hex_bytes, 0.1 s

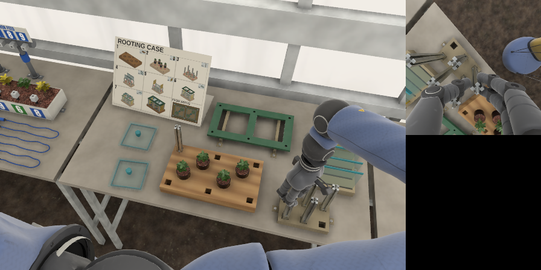R 279 936 487, 0 100 0, -86 0 -51, 11, tips 0 -16 176, 15 17 177, -15 19 178. Base. Camera 1111, -1 79 61, 100 1 0

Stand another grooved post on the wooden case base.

7F08066F7800800800FFF800800800800800800800800800800800800
